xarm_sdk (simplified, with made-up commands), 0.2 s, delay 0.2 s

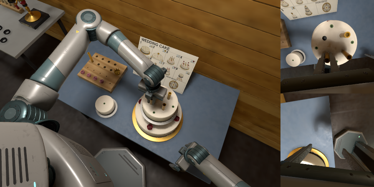R 425 -240 151, 0 15 -99, -100 1 0, 128. L 512 49 296, 0 0 -100, 26 -97 0, 17. Base. Camera 231 -172 1116, 30 33 -90, 69 -72 -3
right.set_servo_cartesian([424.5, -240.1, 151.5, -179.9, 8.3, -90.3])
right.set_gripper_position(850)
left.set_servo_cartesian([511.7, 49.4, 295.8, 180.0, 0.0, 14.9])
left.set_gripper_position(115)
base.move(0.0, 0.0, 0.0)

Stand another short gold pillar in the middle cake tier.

right.set_servo_cartesian([424.8, -240.0, 151.4, -179.9, 8.3, -90.3])
left.set_servo_cartesian([511.9, 48.8, 295.0, 180.0, 0.1, 14.9])
left.set_gripper_position(202)
base.move(0.0, -0.1, 0.0)
